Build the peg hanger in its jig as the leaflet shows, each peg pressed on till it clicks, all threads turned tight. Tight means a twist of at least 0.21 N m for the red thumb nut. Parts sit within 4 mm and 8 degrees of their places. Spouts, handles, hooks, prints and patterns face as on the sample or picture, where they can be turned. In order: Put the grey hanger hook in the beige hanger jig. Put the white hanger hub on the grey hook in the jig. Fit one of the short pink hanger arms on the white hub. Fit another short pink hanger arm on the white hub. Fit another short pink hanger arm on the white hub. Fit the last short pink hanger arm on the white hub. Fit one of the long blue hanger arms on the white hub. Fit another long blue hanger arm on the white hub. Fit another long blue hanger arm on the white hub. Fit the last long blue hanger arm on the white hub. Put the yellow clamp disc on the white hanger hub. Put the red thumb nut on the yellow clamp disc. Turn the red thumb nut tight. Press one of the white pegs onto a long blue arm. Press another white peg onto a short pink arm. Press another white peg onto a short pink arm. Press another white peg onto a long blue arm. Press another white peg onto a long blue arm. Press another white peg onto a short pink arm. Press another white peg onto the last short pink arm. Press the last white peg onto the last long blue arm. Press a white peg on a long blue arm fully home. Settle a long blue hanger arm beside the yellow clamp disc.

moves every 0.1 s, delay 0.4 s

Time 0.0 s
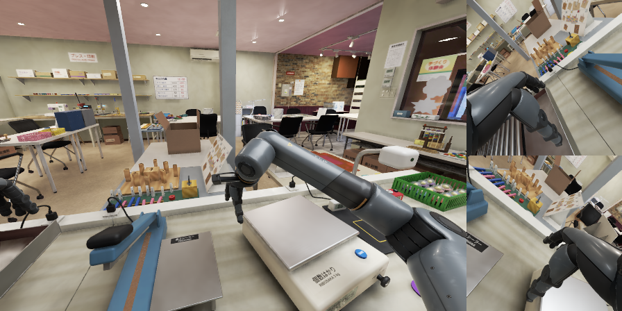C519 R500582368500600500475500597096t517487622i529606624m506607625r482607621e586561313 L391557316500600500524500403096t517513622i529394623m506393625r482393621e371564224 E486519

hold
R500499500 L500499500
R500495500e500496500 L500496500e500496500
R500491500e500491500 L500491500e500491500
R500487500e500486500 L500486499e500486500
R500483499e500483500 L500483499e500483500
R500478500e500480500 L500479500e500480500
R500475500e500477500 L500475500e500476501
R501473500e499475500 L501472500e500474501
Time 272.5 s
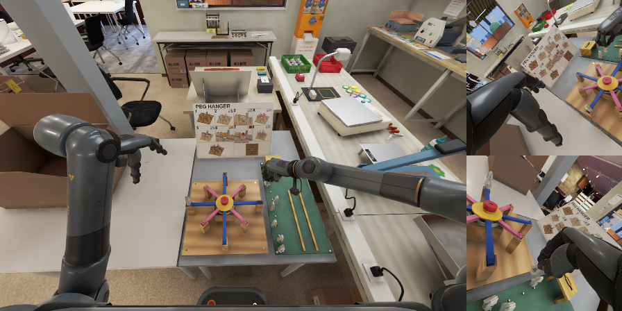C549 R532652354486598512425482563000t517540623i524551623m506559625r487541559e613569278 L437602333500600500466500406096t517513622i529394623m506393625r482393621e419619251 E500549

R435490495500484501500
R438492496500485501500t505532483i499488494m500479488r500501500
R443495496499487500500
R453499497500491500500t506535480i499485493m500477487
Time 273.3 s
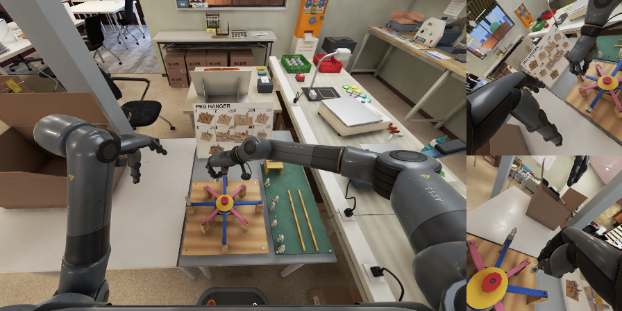C549 R479642350482598502404482523000t517540623i524551623m506559625r486543556e586573302 L437602333500600500466500406096t517513622i529394623m506393625r482393621e419619251 E500549

R499507500t505529485i499490495m500479488
R500504500
R500501500
hold
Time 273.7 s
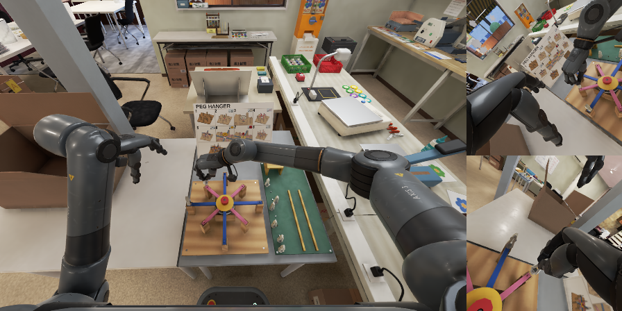C549 R470646349481598502404481521000t516541623i524551623m506559625r486543556e576576305 L437602333500600500466500406096t517513622i529394623m506393625r482393621e419619251 E500549

hold
hold
hold
hold
R502504498501500500500
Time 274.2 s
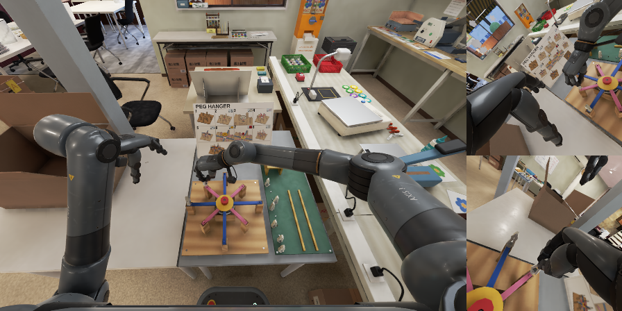C549 R470647349481598502404481521000t517540623i524551623m506559625r486543556e575578304 L437602333500600500466500406096t517513622i529394623m506393625r482393621e419619251 E500549

R504507498502500501500
R503508498
R501506500
R499503501
R498502501
R498501499t505533482i499488494m500476486
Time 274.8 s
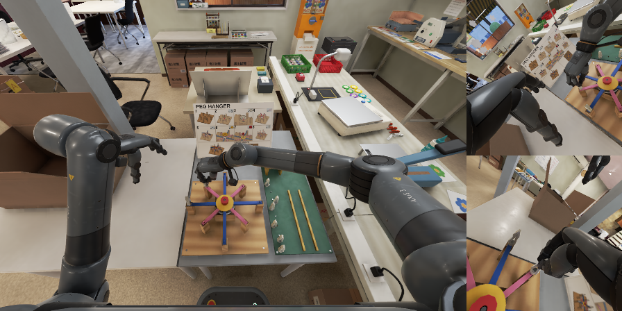C549 R471649348480598504404480521000t517540623i524551623m506559625r486543556e576579304 L437602333500600500466500406096t517513622i529394623m506393625r482393621e419619251 E500549

R500501497t505537479i499486493m500474484
R502501497t506540475i499484491m500472482
R504501499t506536479i499486493m500474484
R503501502
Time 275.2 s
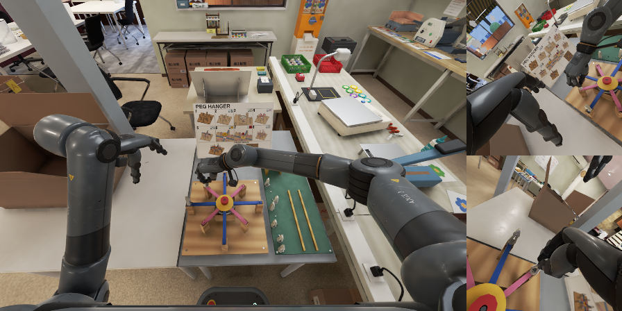C549 R470650349480598504404479521000t517540623i524551623m506559625r486543556e576580303 L437602333500600500466500406096t517513622i529394623m506393625r482393621e419619252 E500549

R501502503
R499502503t507540475i499485492m500472482
R497503501
R498506500
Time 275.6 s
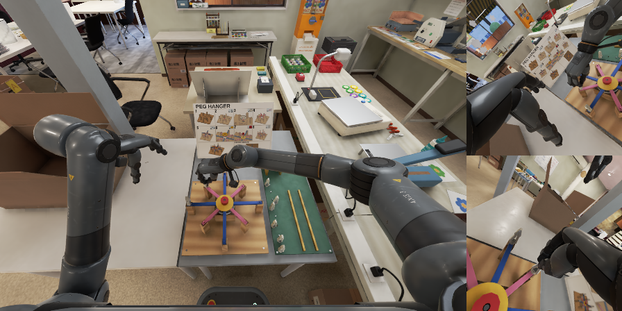C549 R471650348480598504404479521000t516541623i524550623m506559625r486543556e577580303 L437602333500600500466500406096t517513622i529394623m506393625r482393621e419619251 E500549

R500508499
R502508499
hold
hold
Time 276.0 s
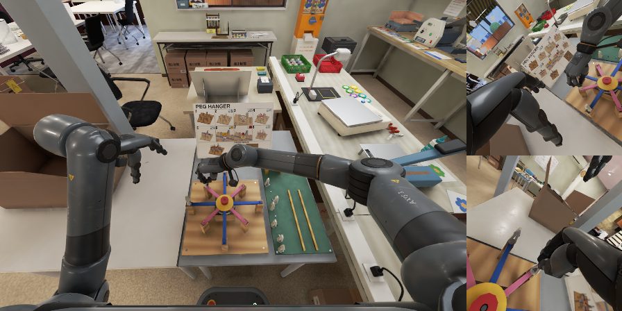C549 R471650349480598504404479521000t516541623i524550623m506559625r486543556e576580303 L437602333500600500466500406096t517513622i529394623m506393625r482393621e419619252 E500549

hold
hold
Ri499485493m500471481
hold
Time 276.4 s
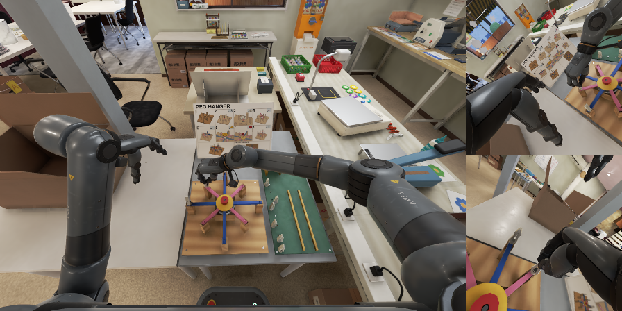C549 R471651349479598504405479521000t516541622i524551623m506560625r486543556e576581303 L436602334500600500466500406096t517513622i529394623m506393625r482393621e419619252 E500549

hold
R501514500
R502520500
R503519500t508540474i499482490m500475486
hold
R501511501
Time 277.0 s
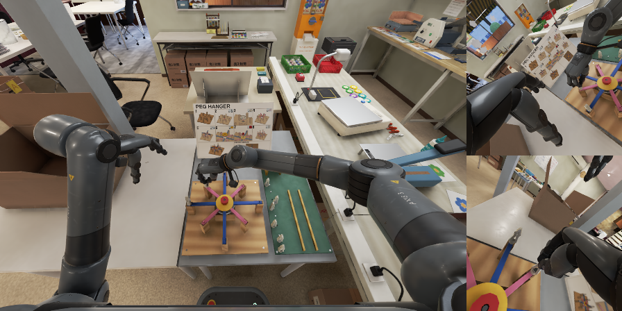C549 R471651349479598504405479521000t516541622i524551623m506560625r486543556e576581303 L436602334500600500466500406096t517513622i529394623m506393625r482393621e419619252 E500549

R500506500
R500502500
R500499500
R500498500
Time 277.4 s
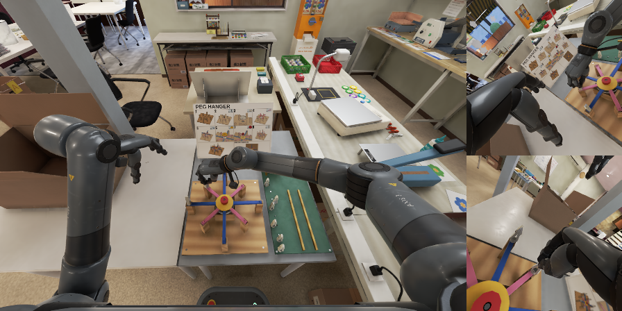C549 R470652349479598505405478521000t516542622i524550623m506560625r486543556e575583303 L436602334500600500466500406096t517513622i529394623m506393625r482393621e419619252 E500549

hold
Rt506535479i499485492m500478488
Rt505529485i499489495m500481491
hold
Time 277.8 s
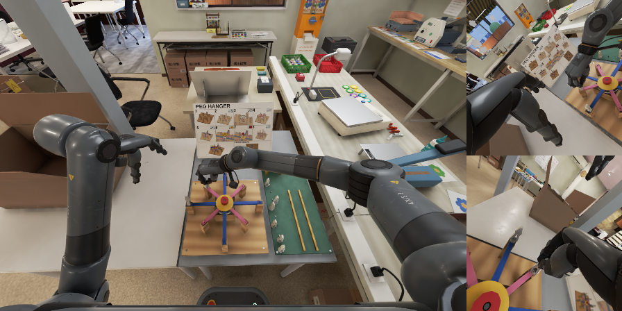C549 R471652348480598504404479521000t516541622i524550623m506560625r486543556e576581302 L437602333500600500466500406096t517513622i529394623m506393625r482393621e419619251 E500549

hold
R500500500t502516494i500494498m500490496
R500501500t500501500i500499500m500499500
Rt500499500i500501500m500501500
Rt500499499i500502499m500502499
R500501500t500499499i500502499m500502499
R500499500t500498499i500503500m500502499
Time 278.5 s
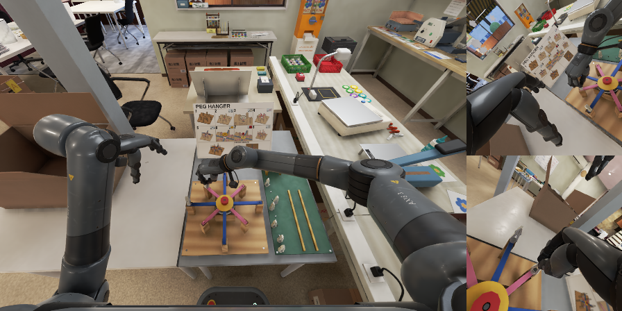C549 R471652348480598504404479521000t516541623i524551623m506560626r486543556e576581303 L437602333500600500466500406096t517513622i529394623m506393625r482393621e419619251 E500549

R500491500t500490500i501511501m500507499r500499504
R502482499t501490501i501511502m500506500r500497506
R511478494500501500500t501493501m500503500r500497507
R523479489500503500500m500498500r500499506
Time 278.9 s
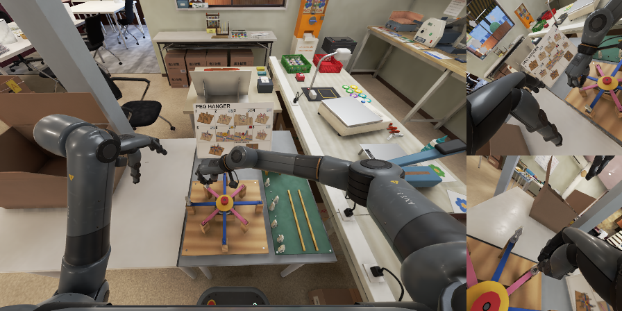C549 R471652348480598504404480521003t516538623i524552623m506563625r486543556e576581303 L437602333500600500466500406096t517513622i529394623m506393625r482393621e419619251 E500549

R539490481500507500500i500502500m500496499r500500504
R549502476500511499500i500501500m500497500r500500503
R551510475500513499500e538471484
R546511477499513499500e529472486
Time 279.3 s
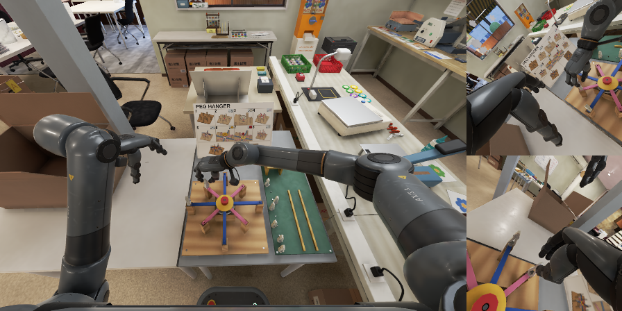C549 R473646347480598504404480521021t517529623i525563624m506569625r487540562e579576304 L437602333500600500466500406096t517513622i529394623m506393625r482393621e420619251 E500549

R535511478498511500500m500499500e525493481
R524508485499508500500t501510498i500495499m500495498r500500499e527525468
R519508491500506499500t500501500i500499500m500498500r500500501e523536465
R518506493500505499500t500507499i500496499m500496499r500501500e516528470
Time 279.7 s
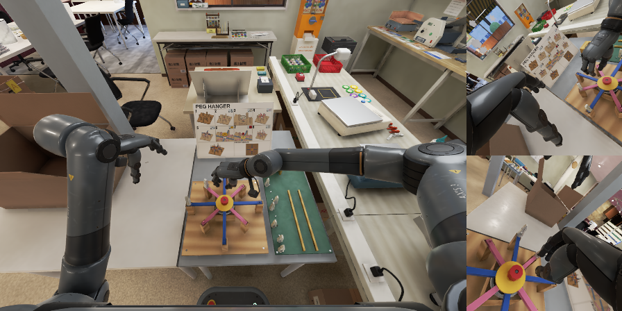C549 R489644340481598507408480532020t517529623i525565624m506565624r487540566e596564299 L436602333500600500466500406096t517513622i529394623m506393625r482393621e419619251 E500549

R516505493500504499500t502521492i499489496m500489496r500501498e513521473
R515506493500504499500t499500500i500499500m500499500r500501500e511520473
R514505493500504499500t501512496i500494499m500494498r500500499e510518473
R516506491500505500500t499487504i500506502m500507503r500499502e510517471
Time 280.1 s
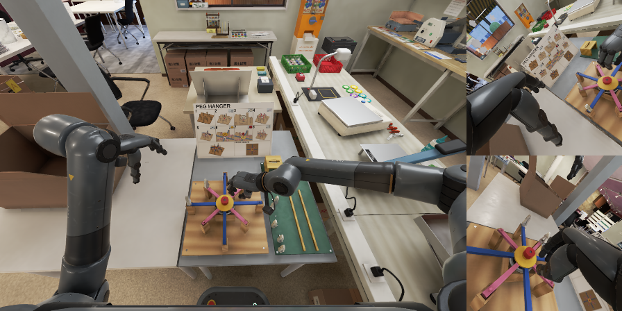C549 R504649332483598509414480547012t518534622i525562624m506562624r487540566e607569287 L437602333500600500466500406096t517513622i529394623m506393625r482393621e420619251 E500549

R527510485499509500500m500505502r500499501e513521455
R539515480499512499500e514523439
R545518477500513499500i500502501e512516435
R544520477500513500500e508509439
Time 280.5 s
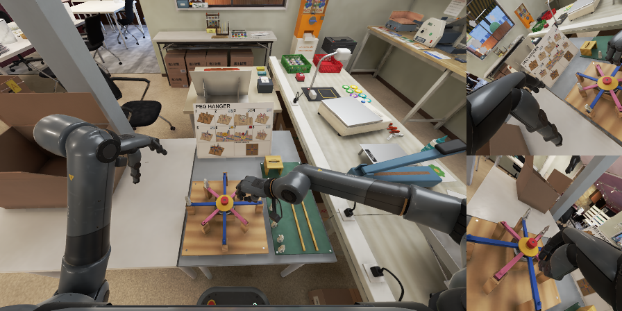C549 R511651329484598510417481552000t517541621i525558623m506557623r487541566e612577275 L437602333500600500466500406096t517513622i529394623m506393625r482393621e419619251 E500549

R538520481500511500500e504506449
R530520486500507499500e500505462
R520519491e497506475
R511517495e495509484
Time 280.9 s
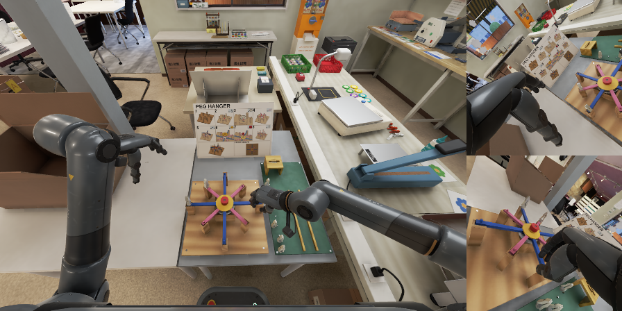C549 R525656322487598512426482565014t517532623i525562624m506562625r487540567e618585252 L436602333500600500466500406096t517513622i529394623m506393625r482393621e419619251 E500549

R505513497e494510490
R501509499e495509493
R500505500
hold
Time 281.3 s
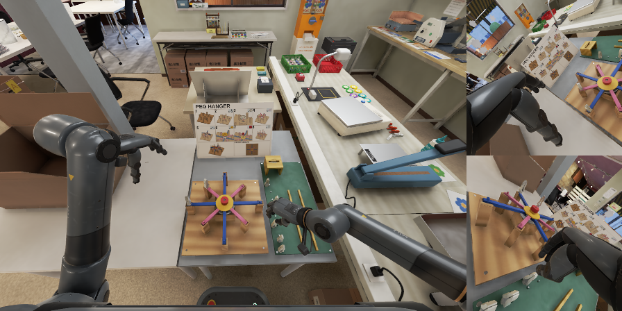C549 R538663316488598513434482573015t517531623i525562625m506562625r487540567e619587235 L437602333500600500466500406096t517513622i529394623m506393625r482393621e419619252 E500549

hold
hold
hold
R501502501500501500500
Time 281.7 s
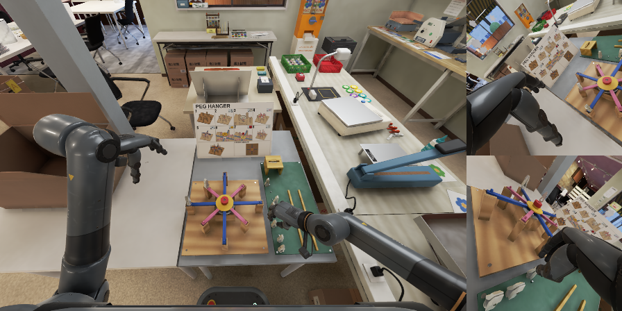C549 R540668315488598513434483573015t517531623i525562625m506562625r487540567e617590232 L437602333500600500466500406096t517513622i529394623m506393625r482393621e419619252 E500549

R502505502e496506497
R502509502e494509495
R501511500e493509496
R500511499
R500509499t500502500i500497500m500497500
R499505500t500504500i499494500m500495500
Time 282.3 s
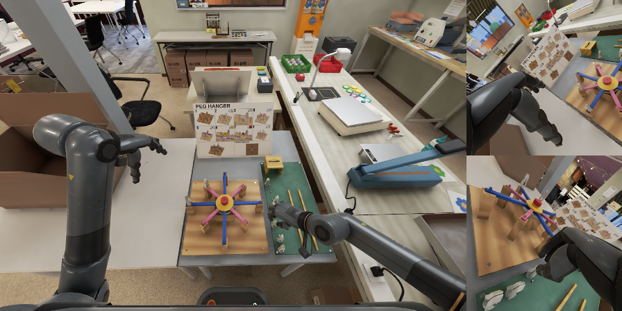C549 R541669315489598513434483573015t517531623i525562625m506562625r487540567e616592232 L437602333500600500466500406096t517513622i529394623m506393625r482393621e419619252 E500549

R500503500t500504500m500495500
R500501500t500504500i499494500m500495500
Rt500499500i499494499m500500499
Rt501508497i500495498m500495497
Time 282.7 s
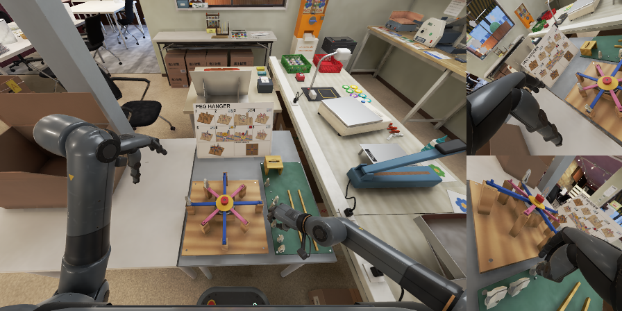C549 R541674315488598513434483573014t517531623i525562625m506562625r487540567e614594231 L437602333500600500466500406096t517513622i529394623m506393625r482393621e419619252 E500549

Rt503526489i499488494m500487493r500500497
Rt506540478i499483490m500480489
Rt506540476i499482490m500478487r500500497
R500498500t505533482i499486493m500479489r500500497
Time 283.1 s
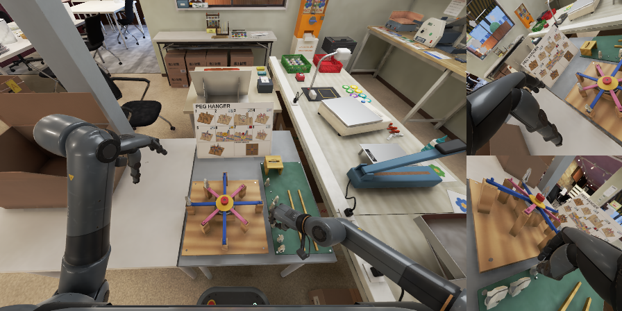C549 R541674315489598513434483573006t517534624i524555625m506558625r487540567e614595231 L437602333500600500466500406096t517513622i529394623m506393625r482393621e419619251 E500549

R500490500t503526487i499490495m500482491r500500497
R499480500500499500500r500500497
R495468500500494500500i499489495r500500497
R489460500500485500500
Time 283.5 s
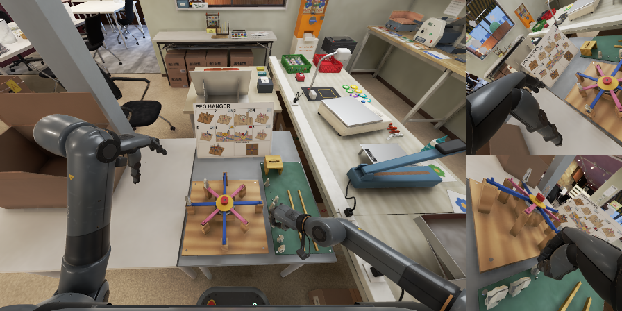C549 R541675315489598513434483573000t517539622i524550622m506558624r487540564e614595231 L437602333500600500466500406096t517513622i529394623m506393625r482393621e419619251 E500549

R480459500499472500500t503528486i499488494m500481489r500501497
R471463500499462501500t504532483i499486493m500478488
R464469501499457501500t505536479i499484491m500477486
R459475500499455501500t506537477i499483490m500476485r500501499
